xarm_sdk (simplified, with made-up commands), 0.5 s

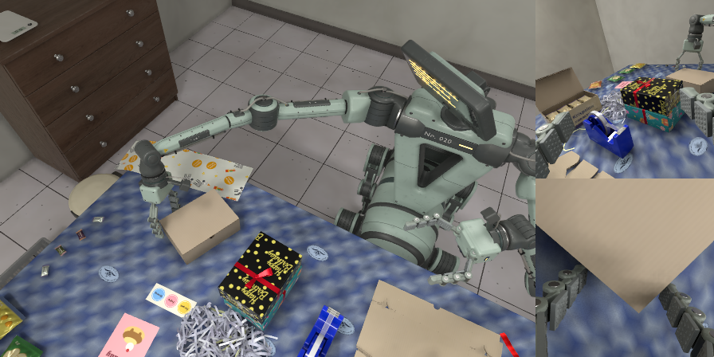R 628 -629 46, 19 15 -97, 96 18 22, 86. L 510 5 252, 61 -79 -7, -79 -62 -1, 116. Camera 974 -117 972, -54 -28 -79, -47 88 1
right.set_servo_cartesian([628.3, -628.8, 46.0, 167.3, -6.2, 102.2])
right.set_gripper_position(630)
left.set_servo_cartesian([510.3, 5.0, 251.9, -175.2, -85.9, -56.8])
left.set_gripper_position(850)

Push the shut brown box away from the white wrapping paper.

right.set_servo_cartesian([624.1, -608.3, 46.7, 167.3, -6.4, 101.7])
left.set_servo_cartesian([510.0, 5.0, 252.0, -175.1, -86.0, -56.9])
